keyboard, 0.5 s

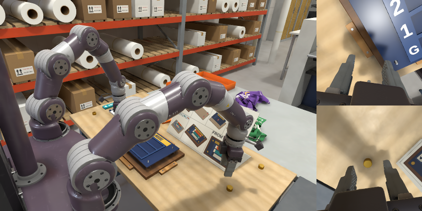R 281 606 629, -5 100 0, 2 0 100, 50. L -187 612 979, 1 100 0, -1 0 -100, 50. Base. Camera 714, 1 47 88, 100 -2 0

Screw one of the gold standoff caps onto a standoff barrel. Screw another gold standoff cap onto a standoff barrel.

R> d19 f21 s7 q7 l2 L> a61 r1 w66 q20
